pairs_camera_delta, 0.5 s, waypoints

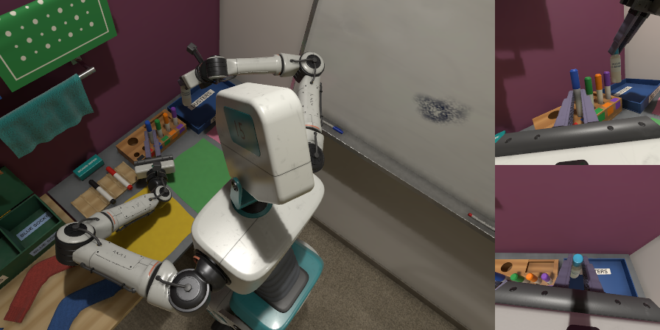R -233 -314 1169, -54 -8 84, 73 -55 42, 23. L -355 -111 1149, -26 -83 49, 96 -18 21, 17. Base. Camera 1799, 8 -53 -85

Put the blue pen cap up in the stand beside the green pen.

R: position x=+0 y=+0 z=+0 grip=-23 | L: position x=-1 y=+7 z=+12 rotation rx=-0.3 ry=+0.1 rz=-0.4 grip=-17 | base forward=-1 left=+0 turn_left=+0.0
